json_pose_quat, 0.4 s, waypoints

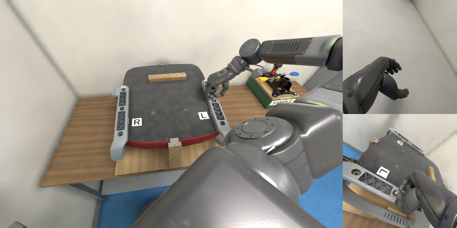R 246 -504 284, -6 3 -100, 65 76 -2, 0, tips 17 35 107, 19 55 108, 7 44 67, -10 41 60, -21 40 54. L 446 276 353, 95 -8 -29, -30 -23 -93, 60, tips 15 -9 124, 21 -84 125, 4 -84 125, -13 -85 121, -28 -87 109. Base. Head -43 50. Camera 47 -54 709, 47 -44 -77, -68 -73 0
{"right": {"position": [0.246, -0.504, 0.284], "rotation": [0.034, -0.349, -0.937, -0.002], "gripper": 0.000, "thumb": [0.017, 0.035, 0.107], "index": [0.019, 0.055, 0.108], "middle": [0.007, 0.044, 0.067], "ring": [-0.010, 0.041, 0.060], "little": [-0.021, 0.040, 0.054]}, "left": {"position": [0.446, 0.276, 0.353], "rotation": [0.344, -0.615, 0.515, -0.488], "gripper": 0.060, "thumb": [0.015, -0.009, 0.124], "index": [0.021, -0.084, 0.125], "middle": [0.004, -0.084, 0.125], "ring": [-0.013, -0.085, 0.121], "little": [-0.028, -0.087, 0.109]}, "base": [0.000, 0.000, 0.000], "head": [-0.749, 0.873]}

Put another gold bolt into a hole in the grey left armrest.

{"right": {"position": [0.245, -0.504, 0.278], "rotation": [0.036, -0.349, -0.936, -0.003], "thumb": [0.018, 0.037, 0.105], "index": [0.020, 0.052, 0.106], "ring": [-0.010, 0.042, 0.059]}, "left": {"position": [0.446, 0.277, 0.353], "rotation": [0.344, -0.614, 0.515, -0.489], "thumb": [0.016, -0.010, 0.124], "middle": [0.004, -0.085, 0.125]}, "head": [-0.739, 0.872]}
